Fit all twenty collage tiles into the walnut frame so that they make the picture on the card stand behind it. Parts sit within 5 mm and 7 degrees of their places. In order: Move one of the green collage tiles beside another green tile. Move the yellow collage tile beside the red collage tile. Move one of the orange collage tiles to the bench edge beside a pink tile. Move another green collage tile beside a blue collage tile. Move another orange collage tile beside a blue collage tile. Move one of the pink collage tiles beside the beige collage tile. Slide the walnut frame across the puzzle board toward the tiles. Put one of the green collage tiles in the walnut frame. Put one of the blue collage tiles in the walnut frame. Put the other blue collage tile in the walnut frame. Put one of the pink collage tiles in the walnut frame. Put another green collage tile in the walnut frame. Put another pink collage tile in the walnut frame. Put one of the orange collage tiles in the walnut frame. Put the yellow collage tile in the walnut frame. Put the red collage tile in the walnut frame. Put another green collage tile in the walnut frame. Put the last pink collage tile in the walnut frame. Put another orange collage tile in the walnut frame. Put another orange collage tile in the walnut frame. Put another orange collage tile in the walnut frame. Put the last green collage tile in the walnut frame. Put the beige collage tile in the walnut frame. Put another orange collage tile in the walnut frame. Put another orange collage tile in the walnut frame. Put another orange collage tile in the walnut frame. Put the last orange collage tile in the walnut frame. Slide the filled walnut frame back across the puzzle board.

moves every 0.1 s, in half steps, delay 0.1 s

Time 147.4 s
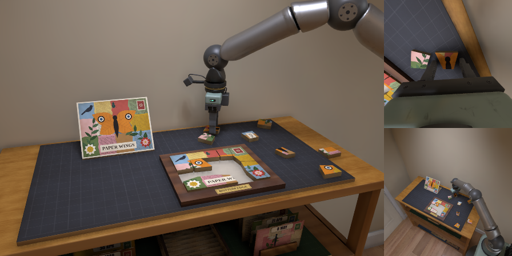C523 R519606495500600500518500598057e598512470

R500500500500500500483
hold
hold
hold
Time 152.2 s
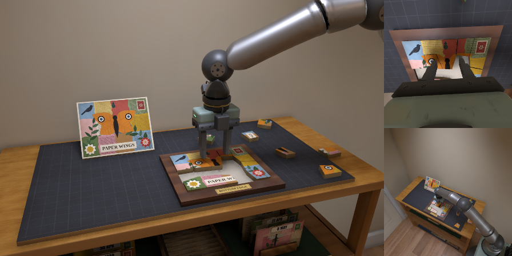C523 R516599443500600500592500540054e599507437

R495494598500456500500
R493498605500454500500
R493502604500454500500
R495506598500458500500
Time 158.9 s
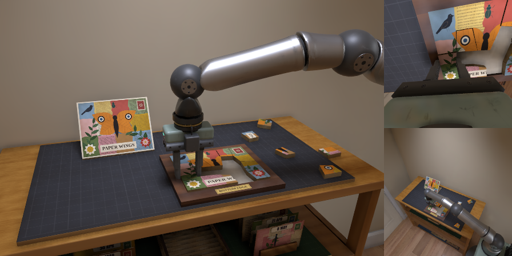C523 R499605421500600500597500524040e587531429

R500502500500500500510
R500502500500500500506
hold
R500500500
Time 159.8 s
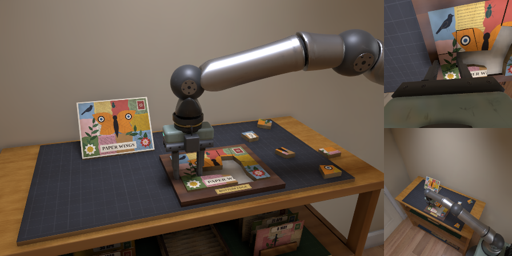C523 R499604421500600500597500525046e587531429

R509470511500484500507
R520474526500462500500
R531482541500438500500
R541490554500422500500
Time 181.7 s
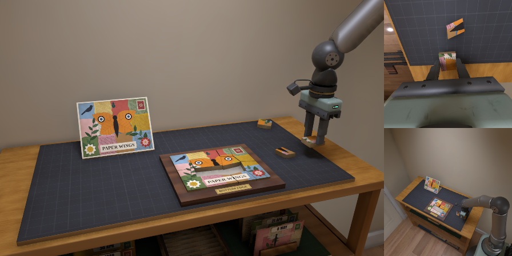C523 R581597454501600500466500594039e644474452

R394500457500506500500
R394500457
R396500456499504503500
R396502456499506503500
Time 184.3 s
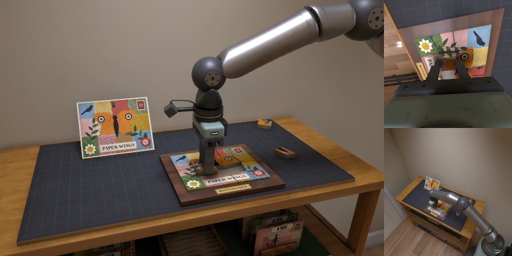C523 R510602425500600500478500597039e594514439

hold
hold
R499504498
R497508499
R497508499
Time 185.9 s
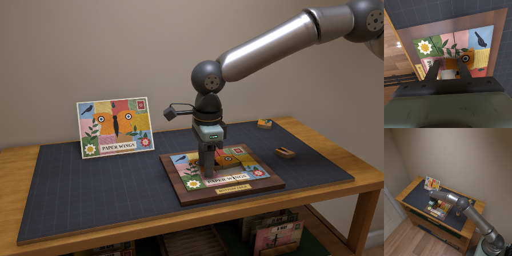C523 R510603425500600500478500597045e594514439

R531478515500496500512
R554478529500494500500
R575484542500492500500
R587490549500490500500
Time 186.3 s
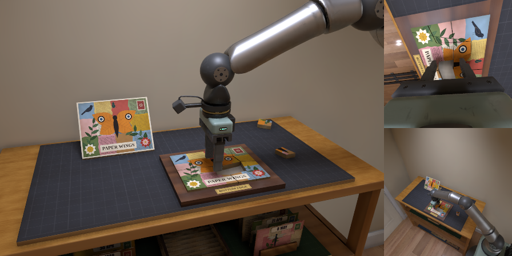C523 R519599430500600500474500597057e603502442

R591496550500488500500
R592500552501488497500
R592500552501490497500
R591500550500490500500
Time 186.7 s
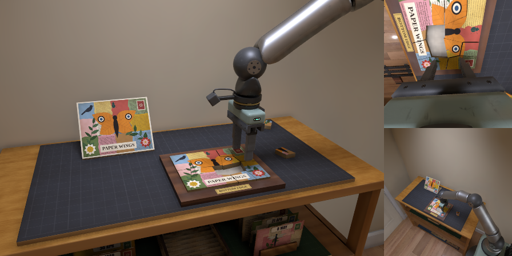C523 R539599441500600500466500594057e616489448

R594500551500490500500
R591502550499490498500
R583506545499490498500
R565508535502492499500
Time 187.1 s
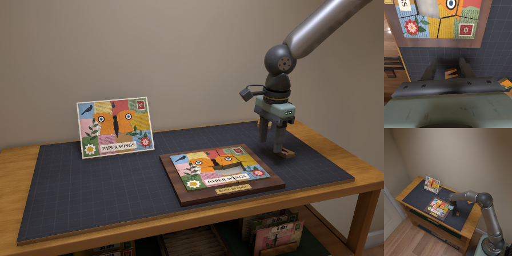C523 R559599452500600499459500591057e629481453

R545510524
R523508512499498498500
R507506506
hold
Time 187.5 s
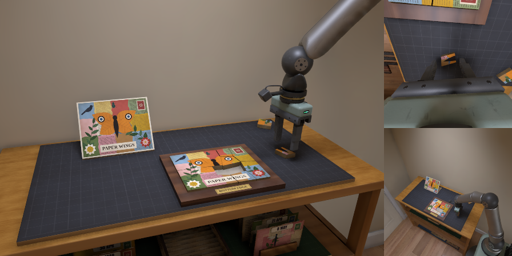C523 R567601456500600499456501590057e632479454

hold
hold
R500504500
R500510500
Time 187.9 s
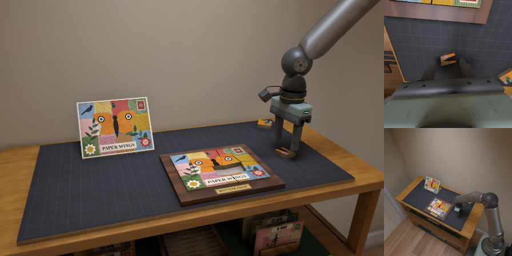C523 R567601456500600499456501590057e632479454

R500518500
R500522500
R500520500
R500514500
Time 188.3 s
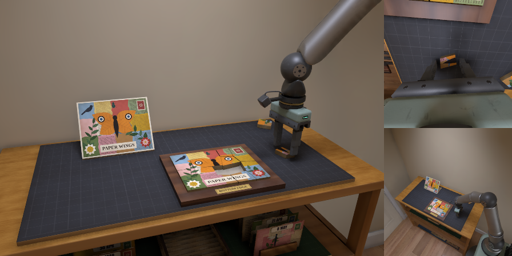C523 R567606456500600499456501590057e629481454

hold
hold
R500500500500500500483
hold
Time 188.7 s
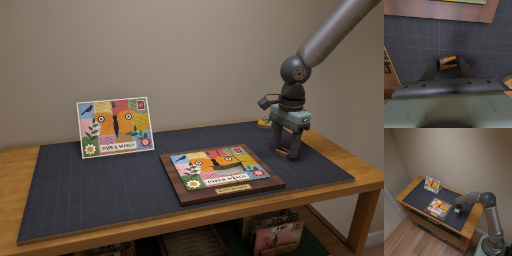C523 R567606456500600499456501590042e628481454

hold
hold
R498500501500500500497
hold
R500500500
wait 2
R500492500
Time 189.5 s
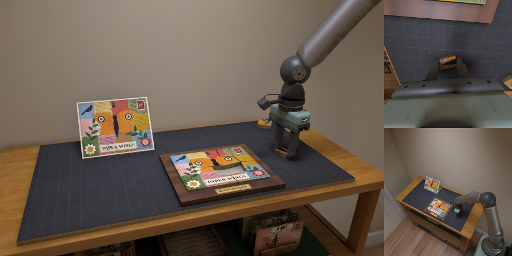C523 R567606456500600499456501590043e628481454

R499482498
R494468496
R484458489500504500500
R461466476500508500500
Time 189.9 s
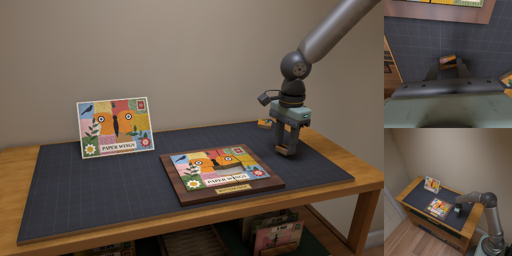C523 R566601456500600499456501590043e632480454

R432480460500512500500
R412494449502516499500
R405498441500518500500
R401500438500518500500e432546479
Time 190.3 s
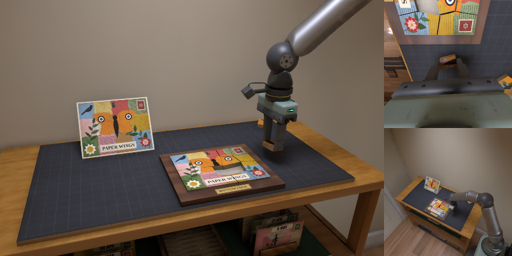C523 R551597446501600500466500594043e621486449

R402502440500518500500
R404504439501516502500
R406504440501516502500
R425508452498514501500
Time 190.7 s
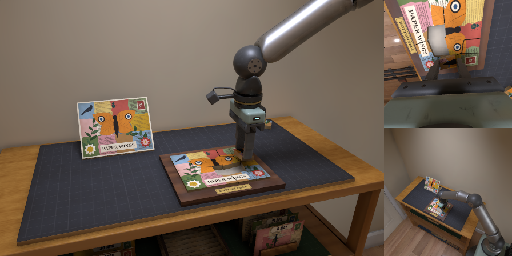C523 R529597433501600500478500598043e606498443

R444512467498510501500
R469510485
R489506494501502502500
hold
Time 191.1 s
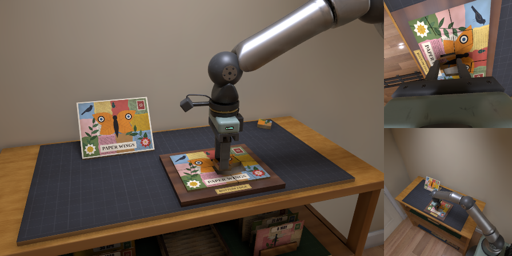C523 R519600427501600500485500599043e600505440

hold
hold
hold
hold
R502504499
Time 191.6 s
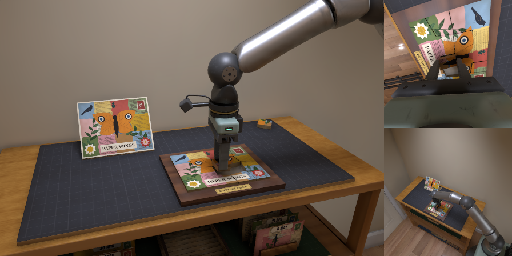C523 R519600427500600500485500599043e601505440

R503508501
R501510502
R500508500
R500508500
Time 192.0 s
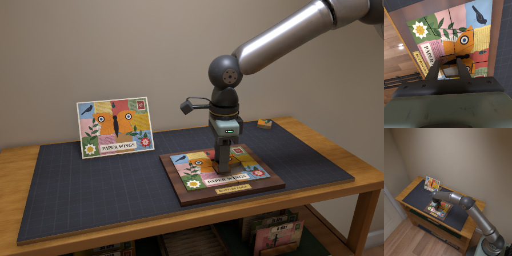C523 R519601427500600500485500599043e600505440

R500506500
hold
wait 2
R499504498500504500500
R497508499500506500500
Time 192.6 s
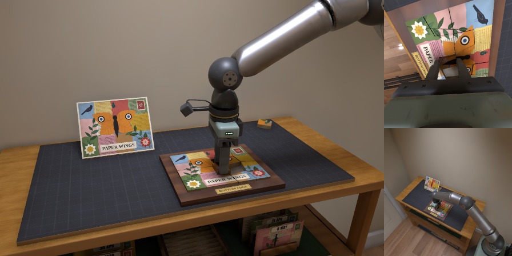C523 R519602427500600500485500599043e600506440

R498508501500504500500
R500504500500502500500
hold
R500502500500500500506
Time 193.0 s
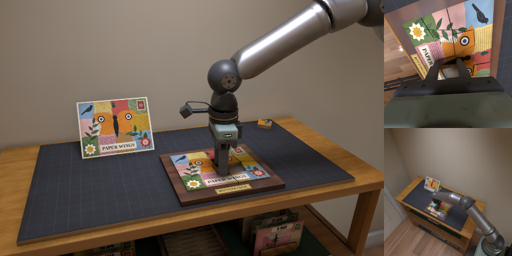C523 R519604427500600500488500599043e599506440

hold
R500500500
hold
hold
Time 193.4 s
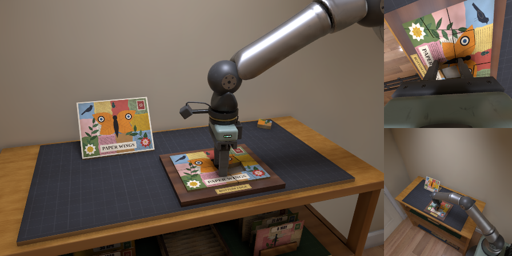C523 R519604427500600500488500599049e599506440

hold
R500498500
R501494502
R509490505500492500500
R519488509500482500460
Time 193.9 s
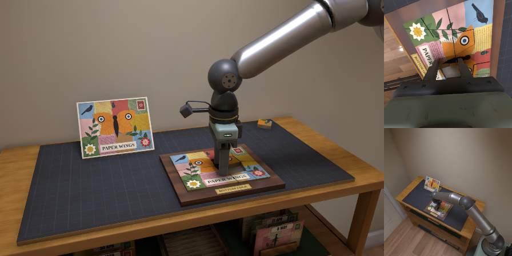C523 R520603427500600500486500599049e600505440

R534492518500468500460
R543498525500460500460
R535500520500468500484
R517500510500482500500
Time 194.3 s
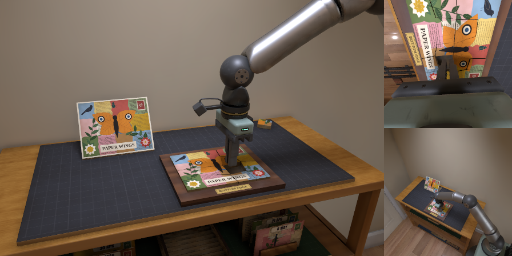C523 R527602431500600500462500592000e605499444

R506504504
R503506501
R500512500
R499516498
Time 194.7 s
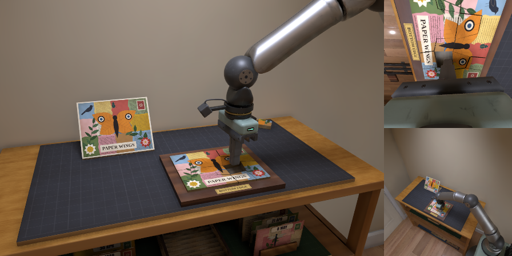C523 R528604432500600500459500591000e605499445

R500514500
R500506500
R499502503
hold
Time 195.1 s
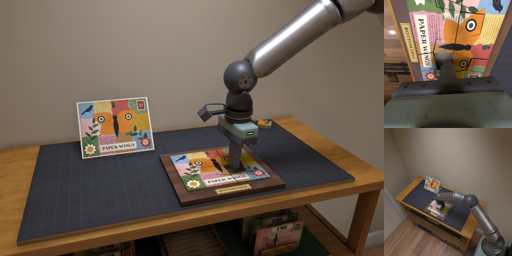C523 R528605432500600500459500591000e605500445

R498500505
R497500508
R497500508
R497500503
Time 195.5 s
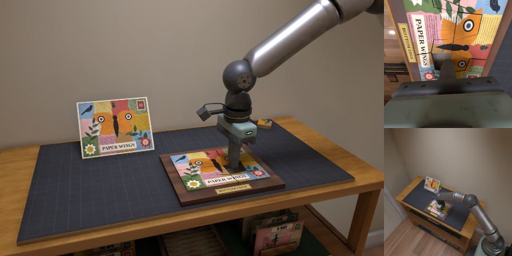C523 R528605433500600500459500591000e604500445

R498496501
R501490497
R503480497
R504474494
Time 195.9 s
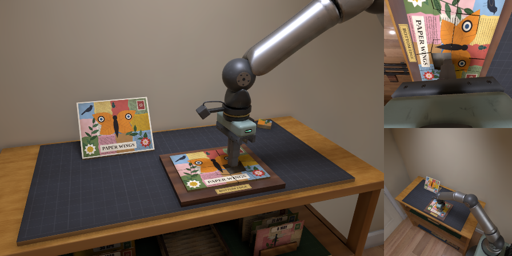C523 R528603433500600500459500591000e605499445

R502478495
R500488496
R501496497
hold
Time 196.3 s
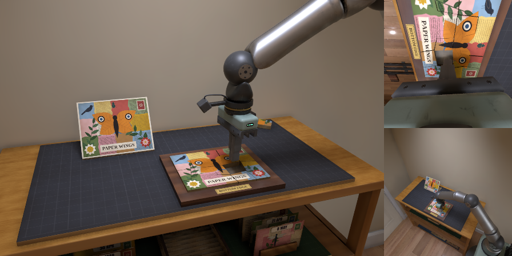C523 R528599432500600500459500591000e606498445

hold
hold
R503500507500502500500
R507498517500504500540
R518496540500512500540
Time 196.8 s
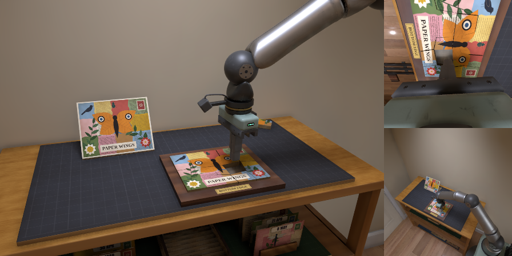C523 R529599434500600500461500592018e607497445

R530494563500520500540
R540496583500528500523
R544498592500532500500
R545498594500532500500
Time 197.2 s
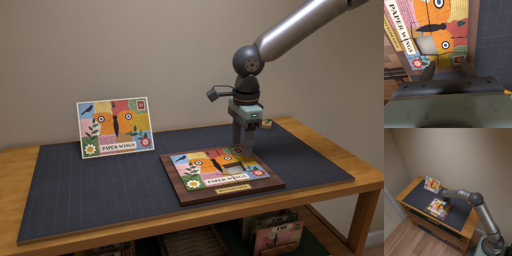C523 R537599450500600500479500598063e613491451

R547498597499532498500
R546500596499532498500
R547500597500532500500
R546500596500532500500
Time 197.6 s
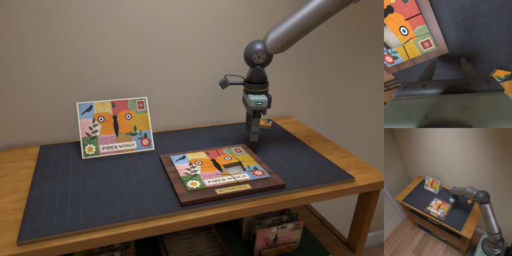C523 R547598472500600499504501600063e619487458

R546500596502530499500
R546500596502530499500
R546500596500532500500
R545502594500532500500
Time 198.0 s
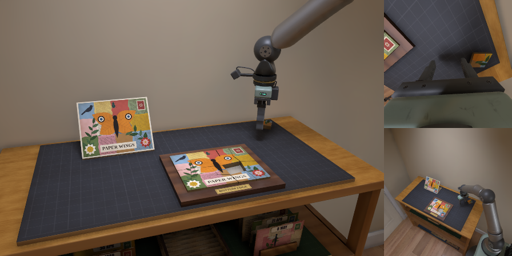C523 R557598493500600500528500596063e624485465

R542506586500528500500
R531510567500522500500
R522512545500516500500
R510508524502508499500
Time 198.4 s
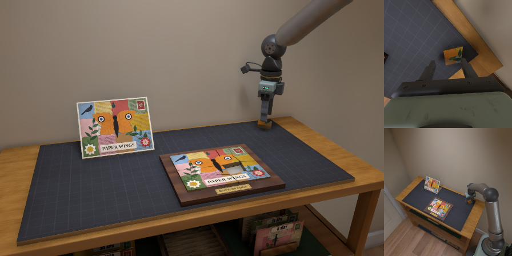C523 R565600508500600499544501590063e625486470

R504504509
R500502500500500500500
hold
R500500500
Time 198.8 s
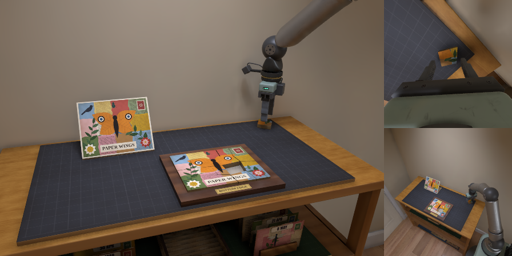C523 R565601509500600500545500589063e625486470

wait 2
R500504500
R500510500
R500518500
R501524502
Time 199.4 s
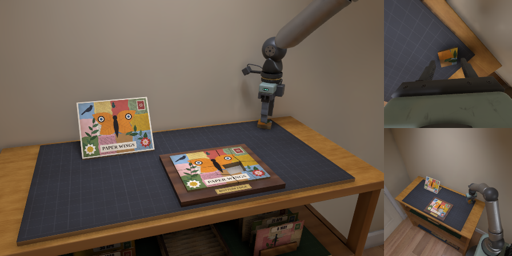C523 R565603509500600500545500589063e624487471

R501520502
R498514501
hold
hold
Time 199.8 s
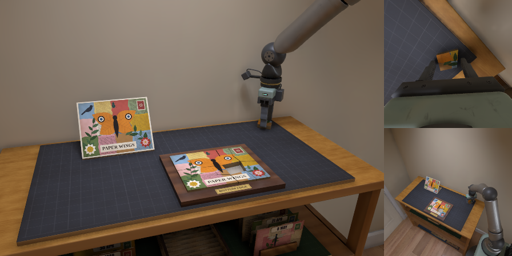C523 R565606509500600500545500589063e622488472

R502500499500500500482
hold
R500500500
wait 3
R500494500
